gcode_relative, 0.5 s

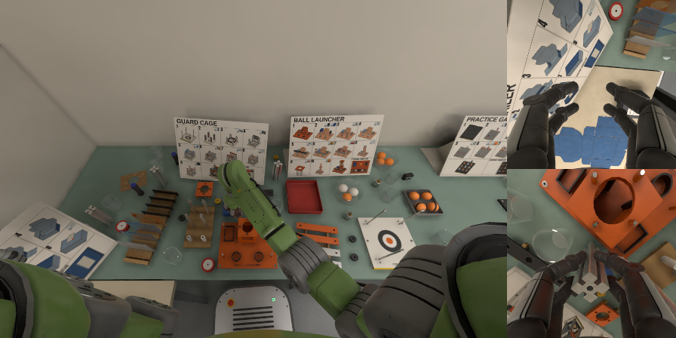R 442 38 87, 0 0 -100, -65 76 0, 8, tips 19 -13 147, 18 11 147, -18 11 148, -18 -13 147. L 229 618 288, 0 0 -100, 0 -100 0, 40, tips 18 28 147, 18 -27 147, -18 -27 147, -18 27 147. Base. Camera 105 -2 833, 58 -4 -81, -6 -100 0

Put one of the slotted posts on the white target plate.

T1 G91 G1 X0.1 Y-0.3 Z71.1 A0.0 B0.0 C0.0 S0.0
T1 M100 (thumb) 0.1 18.7 -10.6
T1 M100 (index) 0.0 -25.7 -17.1
T1 M100 (middle) 0.0 -25.7 -17.1
T1 M100 (ring) 0.0 26.4 -17.4
T2 G91 G1 X0.0 Y0.0 Z0.0 A0.0 B0.0 C0.0 S39.9
